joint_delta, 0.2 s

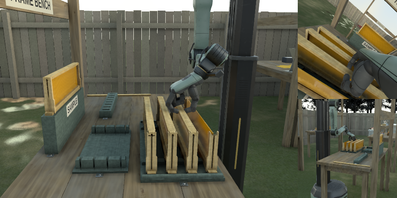R joints -94 -2 107 -39 -98 79, 178 398 128, 3 2 -100, 99 14 4, 8, tips 23 37 128, 25 74 130, 8 54 76, -13 52 67. Torso joints 805. Base. Camera 210 1367 440, 9 -96 -26, -100 -10 0

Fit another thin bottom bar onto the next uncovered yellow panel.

R500500498502500498492t501500500i500499500m500500500r500500500 B500500500
